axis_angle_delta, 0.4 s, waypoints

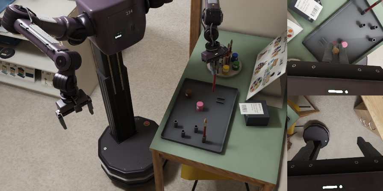R 424 -419 429, 0 0 -100, 0 -100 0, 110. L 459 302 276, 30 -6 -95, -16 -99 1, 12. Base. Camera 1311 -625 1447, -59 35 -73, 57 82 -8

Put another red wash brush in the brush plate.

right position: 0.0 0.0 0.0; rotation: -0.67 -0.74 -0.06 0.1
left position: -6.4 13.5 1.2; rotation: 0.02 -0.01 1.00 9.8; gripper: 0.9
base: 0.0 0.0 0.0
